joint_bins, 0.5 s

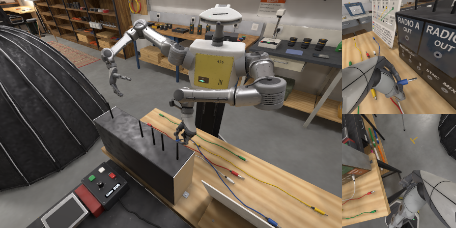R joints 88 138 -118 105 -42 63 -146, 304 -531 1021, 4 88 -47, 48 -43 -77, 104, tips 9 -10 133, 25 112 135, 7 113 135, -11 113 131. L joints 95 27 -85 103 -117 90 -17, 556 -68 939, 24 -41 -88, -57 -79 21, 1, tips 18 -38 122, 20 -62 123, 7 -49 68, -11 -46 60. Torso joints 683. Base. Camera 1075 111 1576, -71 -29 -64, -36 93 -3

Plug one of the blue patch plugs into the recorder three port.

128 128 128 128 128 128 128 255 128 128 128 128 128 128 128 128 128 128 128 128 120 117 129 94 139 137 143 1 128 128 128 128 128 128 128 128 128 128 128 128 128 128 128 128
